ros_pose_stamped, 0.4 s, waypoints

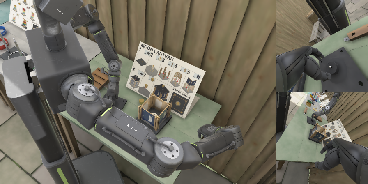R 503 -361 1054, 0 0 -100, -3 100 0, 18, tips 12 17 105, 13 61 105, 5 36 62, -8 33 55, -18 33 50. L 267 154 873, 0 0 -100, 56 83 0, 50, tips 12 -8 104, 20 -71 105, 5 -70 105, -8 -34 55, -18 -33 50. Base. Camera 18 -743 2020, 27 59 -76, 91 -41 1
right_pose: {position: {x: 0.5032, y: -0.3613, z: 1.0545}, orientation: {x: -0.015, y: 1.000, z: 0.002, w: 0.001}}
right_gripper: {position: 0.0185}
right_thumb: {thumb_x: 0.0125, thumb_y: 0.0174, thumb_z: 0.1046}
right_index: {index_x: 0.0128, index_y: 0.0609, index_z: 0.1052}
right_middle: {middle_x: 0.0055, middle_y: 0.0362, middle_z: 0.0624}
right_ring: {ring_x: -0.0084, ring_y: 0.0333, ring_z: 0.0549}
right_little: {little_x: -0.0181, little_y: 0.0330, little_z: 0.0502}
left_pose: {position: {x: 0.2674, y: 0.1541, z: 0.8726}, orientation: {x: 0.295, y: 0.955, z: 0.000, w: 0.002}}
left_gripper: {position: 0.0502}
left_thumb: {thumb_x: 0.0124, thumb_y: -0.0080, thumb_z: 0.1044}
left_index: {index_x: 0.0195, index_y: -0.0712, index_z: 0.1051}
left_middle: {middle_x: 0.0055, middle_y: -0.0704, middle_z: 0.1050}
left_ring: {ring_x: -0.0085, ring_y: -0.0338, ring_z: 0.0555}
left_little: {little_x: -0.0181, little_y: -0.0332, little_z: 0.0502}
base: {forward: 0.0000, left: 0.0000, turn_left: 0.000}

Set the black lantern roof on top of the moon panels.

right_pose: {position: {x: 0.5034, y: -0.3615, z: 1.0544}, orientation: {x: -0.015, y: 1.000, z: 0.002, w: 0.000}}
right_gripper: {position: 0.0183}
right_thumb: {thumb_x: 0.0126, thumb_y: 0.0173, thumb_z: 0.1046}
right_index: {index_x: 0.0127, index_y: 0.0610, index_z: 0.1053}
right_middle: {middle_x: 0.0054, middle_y: 0.0362, middle_z: 0.0620}
right_little: {little_x: -0.0179, little_y: 0.0330, little_z: 0.0503}
left_pose: {position: {x: 0.2635, y: 0.1615, z: 0.8669}, orientation: {x: 0.283, y: 0.959, z: 0.000, w: 0.001}}
left_thumb: {thumb_x: 0.0124, thumb_y: -0.0077, thumb_z: 0.1044}
left_index: {index_x: 0.0195, index_y: -0.0710, index_z: 0.1051}
left_middle: {middle_x: 0.0055, middle_y: -0.0702, middle_z: 0.1049}
left_ring: {ring_x: -0.0087, ring_y: -0.0336, ring_z: 0.0561}
left_little: {little_x: -0.0179, little_y: -0.0333, little_z: 0.0501}
